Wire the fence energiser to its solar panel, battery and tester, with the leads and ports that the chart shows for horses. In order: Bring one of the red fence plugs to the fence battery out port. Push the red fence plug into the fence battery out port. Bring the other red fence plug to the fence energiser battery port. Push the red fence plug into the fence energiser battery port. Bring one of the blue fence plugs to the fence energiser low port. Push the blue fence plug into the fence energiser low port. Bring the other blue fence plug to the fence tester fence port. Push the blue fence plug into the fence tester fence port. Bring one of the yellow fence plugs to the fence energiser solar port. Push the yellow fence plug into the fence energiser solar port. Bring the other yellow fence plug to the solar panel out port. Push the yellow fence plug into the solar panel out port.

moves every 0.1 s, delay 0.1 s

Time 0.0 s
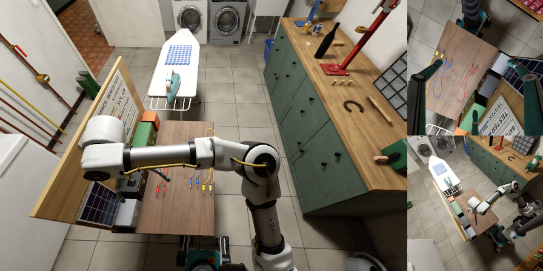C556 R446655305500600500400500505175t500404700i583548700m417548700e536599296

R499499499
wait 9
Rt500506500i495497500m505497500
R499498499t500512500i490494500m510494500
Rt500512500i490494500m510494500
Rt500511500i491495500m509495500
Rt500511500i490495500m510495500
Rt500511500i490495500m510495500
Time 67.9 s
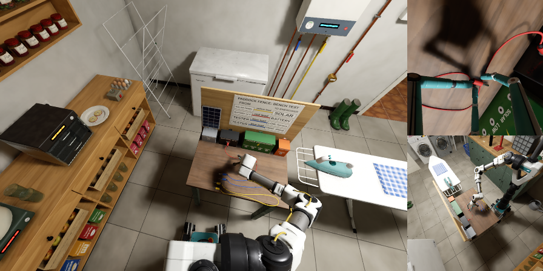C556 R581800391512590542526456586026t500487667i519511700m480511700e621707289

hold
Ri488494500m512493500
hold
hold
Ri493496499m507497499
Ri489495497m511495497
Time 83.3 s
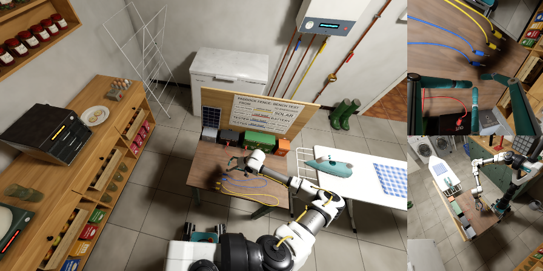C556 R549782368459590515415456530026t500487667i519512700m481512699e632687288

R488501488500486500500
R491500492500490500500e498496506
R495500495e499497504
hold
hold
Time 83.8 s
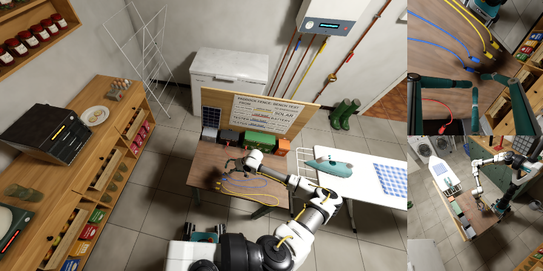C556 R545782364457590508412456516026t500487667i519512700m481512699e631687290

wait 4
R499502499
R499506499500499500500
R498514498
R498521498500498500500
R498529498500497499500
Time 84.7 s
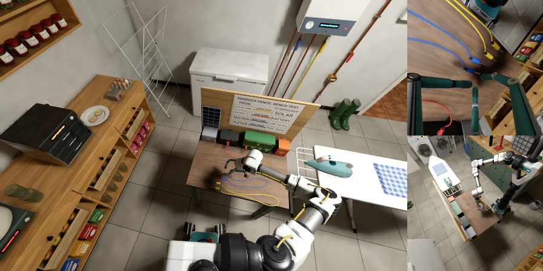C556 R545784364456590508412456515026t500487667i519512700m481512699e630687291

R498533499500497499500
R499532499
R498528499
R499521499
R499515499
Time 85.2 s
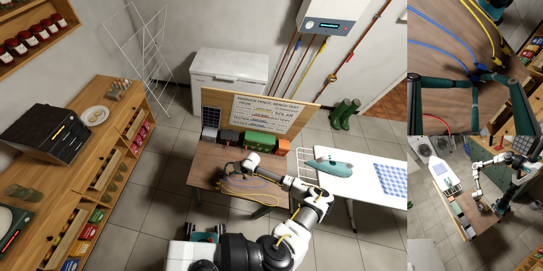C556 R544795363457590506411456512026t500487667i519512700m481512699e627692293

hold
R499504499500500500500
hold
hold
hold
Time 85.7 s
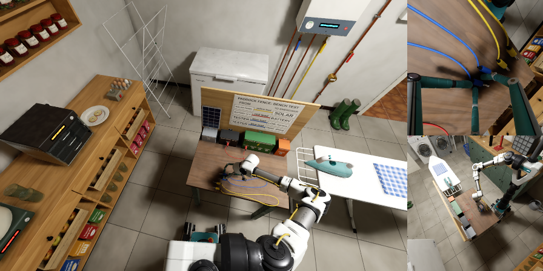C556 R544800363457590506411456512026t500487667i519512700m481512699e626695293

Ri490494500m510494500
Ri488493500m512493500
hold
Ri493496499m507496500
Ri489494497m511494498
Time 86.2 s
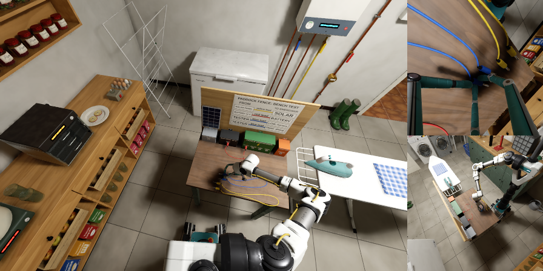C556 R544800363457590506411456512014t500487667i512506701m488506701e626695293

Ri486493495m515493496
Ri482492493m519492494
Ri479493491m522493492
Ri476494490m523494490
hold
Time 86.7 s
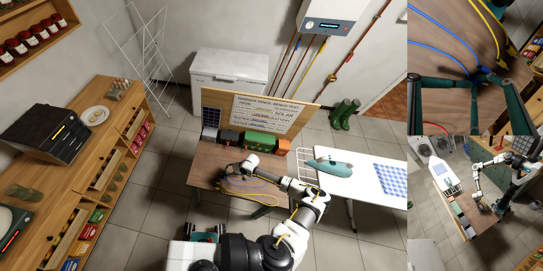C556 R544799364456590506411456512011t500487667i511502700m489503701e626694293

hold
hold
Ri494504500m506502499
R500498499i491506499m509503498
R500494499i488508499m512504497
R499485499i484506497m516502495
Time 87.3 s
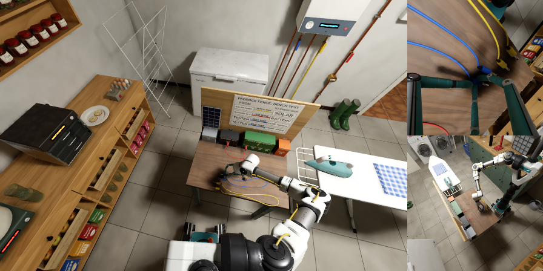C556 R545799363457590506411456512014t500487667i511508701m488507701e626694293

R498473500i481501494m520498493
R502463500500502500500i478494491m523494491e511481496
R508457501500507500500
R517460503500513500500
R524469505500519500500
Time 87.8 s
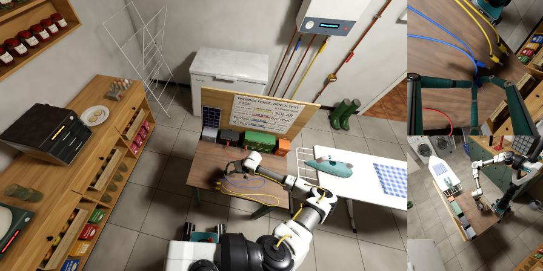C556 R547787364457590508412456517013t500487667i510514701m492500698e630688290

R529480507500523500500
R532489508500526500500
R532495509500527500500m484505507
R533498509500527500500
R533500509500527500500m484506507
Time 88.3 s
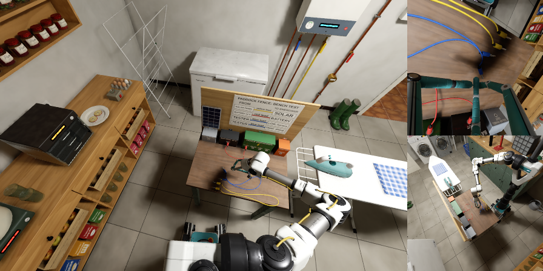C556 R558783368461590520420456542008t500487667i492510695m504498694e635686284

R533500509501527500500
R532500508501527500500
R532500508501527500500
R532500509500527500500
R532499510500527500500
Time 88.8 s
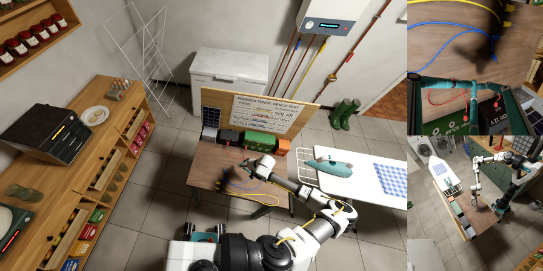C556 R571783373471590532440456567008t500487667i490511695m498498697e638686277

R532500510500527500500
R532499510501527500500
R532500509501527499500e502500494
R532499510501527499500e501501496
R532500510500527499500
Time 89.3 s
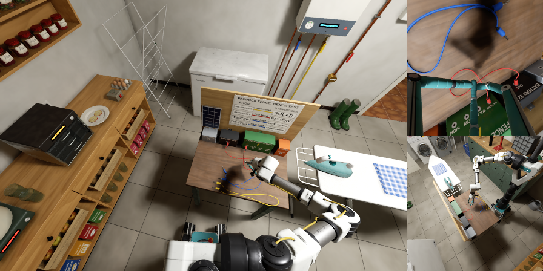C556 R586783378485590541470456585008t500487667i490511695m498498697e639686273

R531500510500527500500
R531500511500527500500
R532500512501527500500
R532502515501526500500
R532506520500525499500
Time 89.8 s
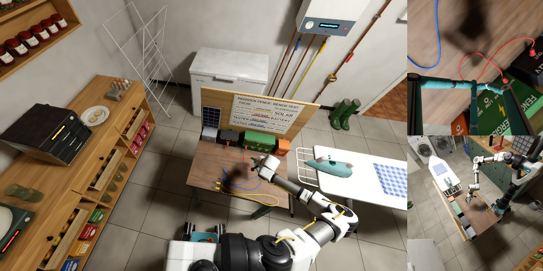C556 R599784383500590544502456590008t500487667i490511695m498498697e638689274

R529510525500521499500
R523513529500516499500
R517514527501510499500
R510511522
R505507514
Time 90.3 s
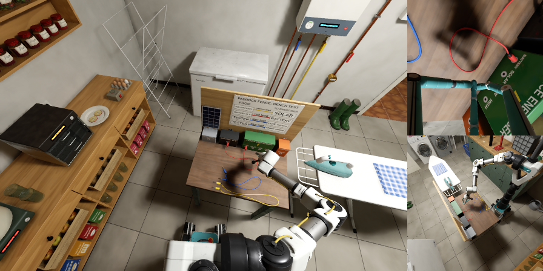C556 R609789392510590543520456588008t500487667i490511695m498498697e633694280

R501503508500501500500
hold
hold
R499499499
hold
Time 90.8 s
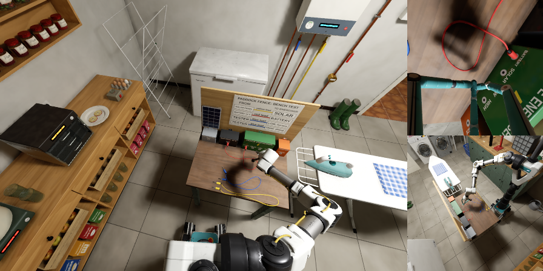C556 R610790395510590542521456588008t500487667i490511695m498498697e632695282

hold
hold
Ri524497504m485512503
hold
Ri523500503m486512502
Ri511504501
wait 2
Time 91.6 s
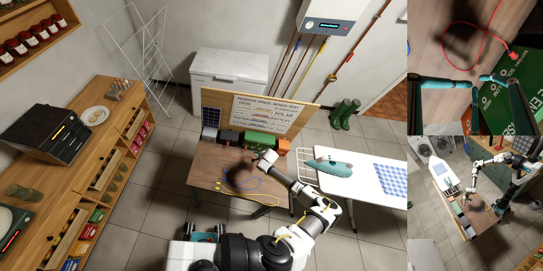C556 R610790395510590542521456588023t500487667i517510699m481511699e632695282

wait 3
R499494498
R499489498
R498478496
R497469494e509485495
R490460490500497500500e512480492
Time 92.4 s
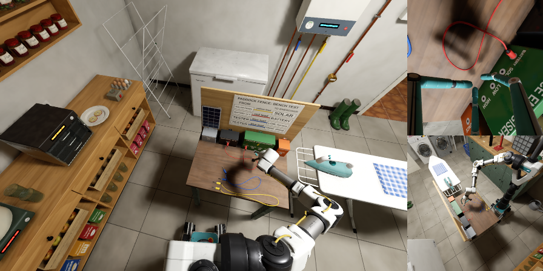C556 R610788394510590542521456588026t500487667i519511699m480511699e632694281

R482458487500494500500e513479490
R465467481500488500500e510485490
R450481477500484500500e507492491
R439495473500480500500e503499494
R433504472500477500500
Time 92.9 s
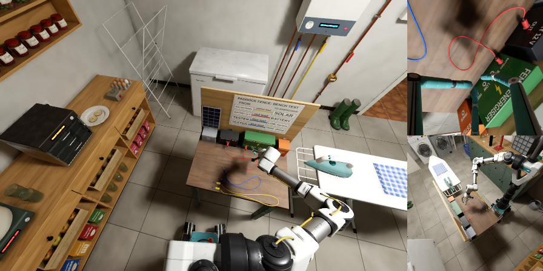C556 R601775390506590544512456589026t500487667i519511699m480511699e636688278

R431507472500476500500
R430509472500475500500
R429509472500476500500
R430510472500476500500
R431509473500476500500e491511510
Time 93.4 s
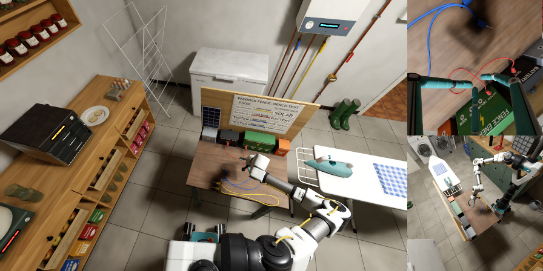C556 R575778379493590543485456588026t500487667i519511699m480511699e635691279

R435508475500477500500e490510511
R443507478500480500500e490509511
R451506481500483500500e491508510
R464505485500488500500
R475502490500491501500
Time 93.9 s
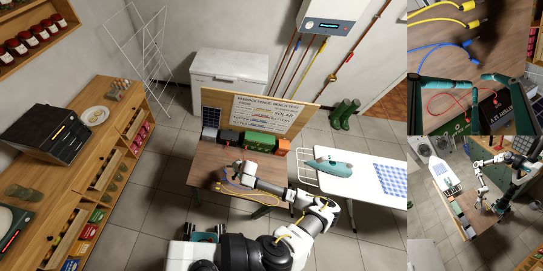C556 R551782370481590540460456581026t500487667i519511699m480511699e631696283

R486501494
hold
hold
hold
hold
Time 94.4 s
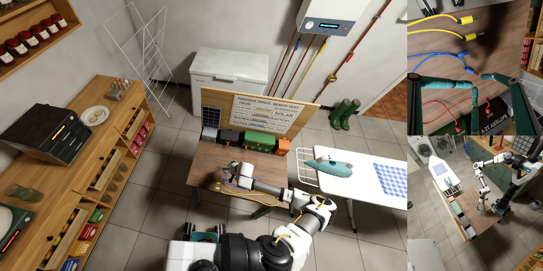C556 R545783368477590538454456577026t500487667i519511699m480511699e630697284

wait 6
R499502500
R499506500500501499500
R498514499500503499500
R498521499500504500500
R498528499500505500500
R499533499500506500500
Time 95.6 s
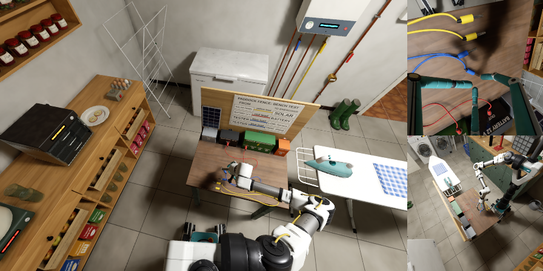C556 R545787368479590538456456579026t500487667i519511699m480511699e628700284

R498531499
R499528499
R499521499
R499515499500501500500
hold
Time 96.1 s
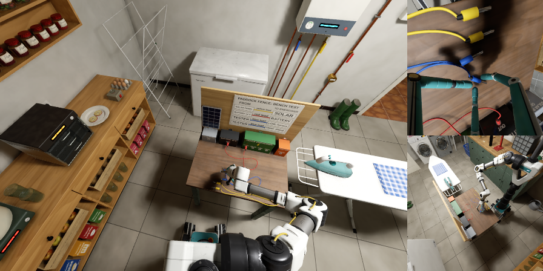C556 R545798368481590539460456580026t500487667i519511699m480511699e625706284

hold
hold
hold
Ri490494500m510494500
Ri488493500m512493500
hold
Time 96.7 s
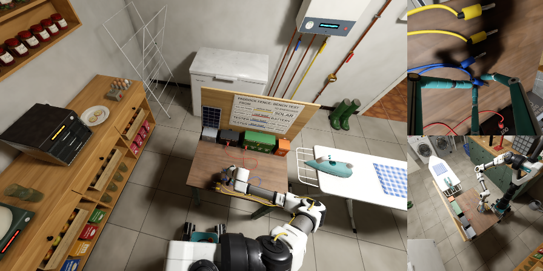C556 R545800368481590539460456581023t500487667i518510699m482510700e625707284

Ri494496500m507497500
Ri490495499m511496498
R499500499i486494497m515494496
Ri482493495m518493494
Ri479493493m521493492
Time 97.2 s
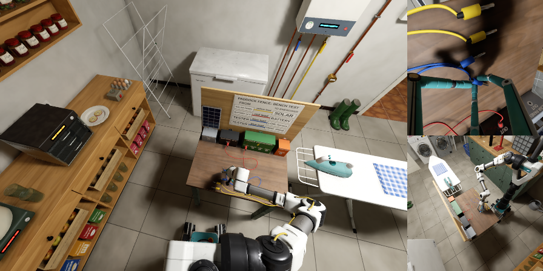C556 R545800368481590539460456581012t500487667i511504701m489504701e625707284

Ri476494490m524494490
Ri475495490m525495490
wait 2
R499497498
R499492498
R499482499
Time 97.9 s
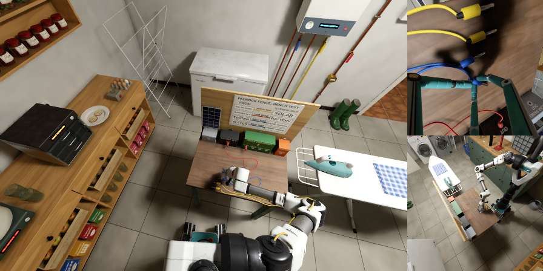C556 R545799368481590539460456581011t500487667i511503701m489503701e625706284

R500471500
R505460501500502500500e513479500
R513455503500505500500e516475498
R529461508500510500500e518474493
R545473511500514500500
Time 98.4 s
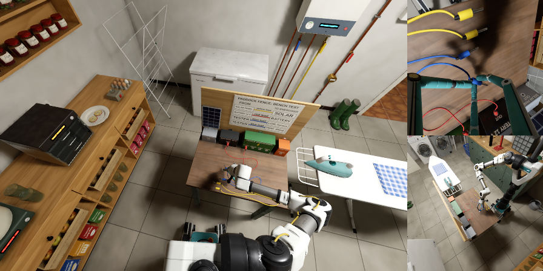C556 R547788368482590540463456582011t500487667i511503701m489503701e628702284

R557485514500518500500
R564493516500520500500
R566498517500522499500
R567500518500522499500
R567500518500523499500
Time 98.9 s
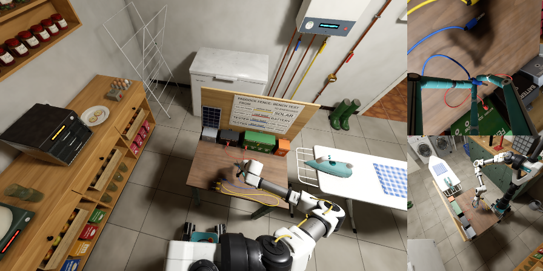C556 R569783375492590543483456588011t500487667i511503701m489503700e634695279

R568500518501522499500e509489491
R567500519501522500500
R566501519501522500500
R560505523501519500500
R551509527501516499500
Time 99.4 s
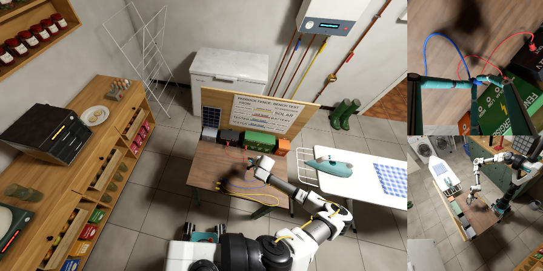C556 R599784383506590544512456589011t500487667i511503701m489503700e637691275

R537513530500511499500
R525514530500507499500
R514512524
R507509517
R503504509
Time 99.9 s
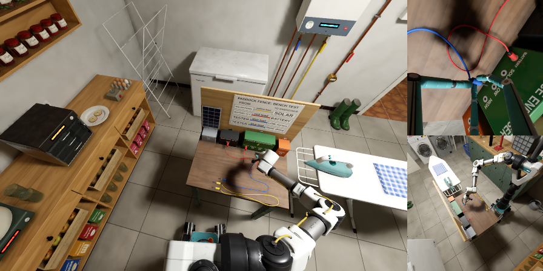C556 R609789393510590542520456588011t500487667i511503701m489503700e633694280

R501501504
hold
hold
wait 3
R500499502
R500498506500499500500
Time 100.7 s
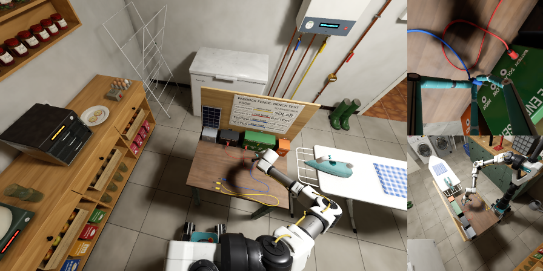C556 R610790395511590543520456587011t500487667i511503701m489503700e632695282

R501498512500498500500
R502497515500497500500
R502498514
R503498513
R502498511
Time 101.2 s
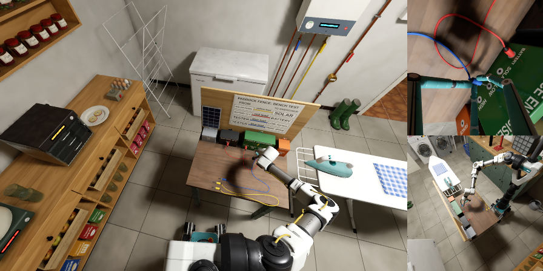C556 R611790399510590543518456588011t500487667i511503701m489503700e630696284

R501498509e496498508
hold
R500498502
hold
hold
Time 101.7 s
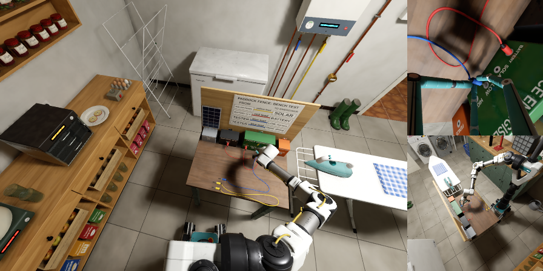C556 R611790402510590543518456588011t500487667i511503701m489503700e629695287

hold
R499498502
R500498504
R501497507
R501497509
R501497510
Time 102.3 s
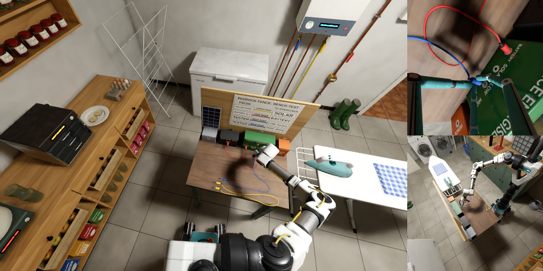C556 R612790404510590543518456588011t500487667i511501700m489501700e628696289

R501497510
R501497508
hold
hold
hold
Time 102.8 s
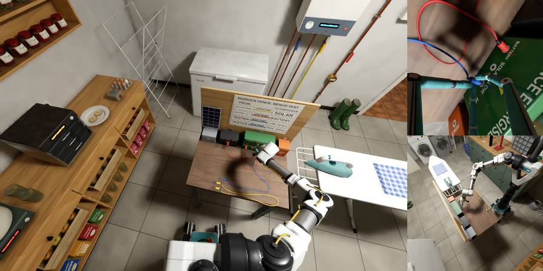C556 R612790406510590543518456588011t500487667i511499700m489499699e627696290

hold
Ri513507500m487508499
R499498502i512507499m489507498
Ri512507499m490506498
Ri506505500m493505500
Ri498503501m500504502
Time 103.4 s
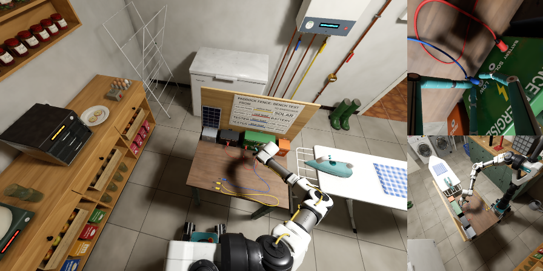C556 R612789407510590543518456588025t500487667i522506699m480505697e626696290

Ri495502501m503503502
Ri495501500m505501501
Rm504500501
hold
hold
